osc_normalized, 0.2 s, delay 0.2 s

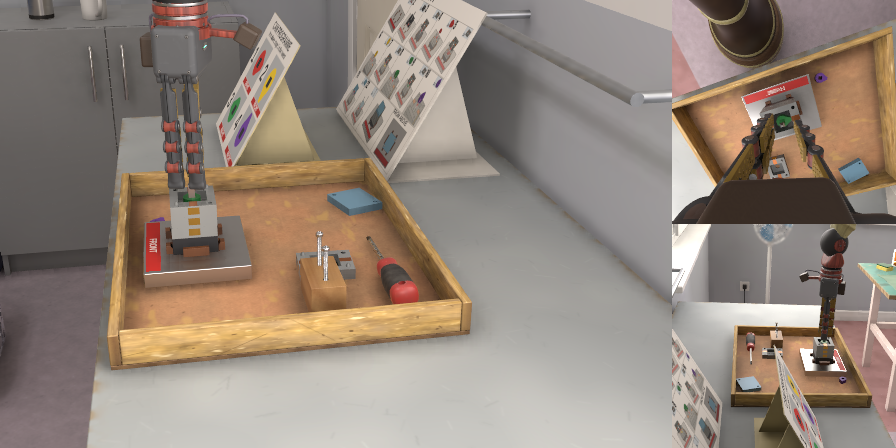R 492 192 129, 0 0 -100, 13 99 0, 32. Base. Camera 616 -842 494, 5 92 -40, 100 -5 0

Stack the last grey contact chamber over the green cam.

[0.103, -0.028, 0.004, 0.003, -0.006, -0.370, -0.19, 0.000, 0.000, 0.000]
